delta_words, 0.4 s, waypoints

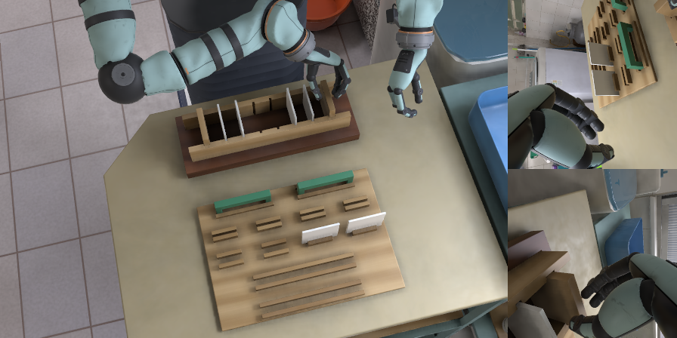R 90 1125 641, 7 84 -54, 97 7 24, 21, tips 13 22 105, 18 56 105, 3 56 105. L 244 1066 578, 42 85 -32, 60 0 80, 16, tips 12 -25 105, 17 -54 105, 4 -54 105. Base. Camera 1232, -5 92 39, 100 5 0

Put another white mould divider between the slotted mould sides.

R left 60 up 30 near 29 cw 7 tipright 1t500500500i500500500m500500500 L right 0t500500500i500500500m500500500 B500500500
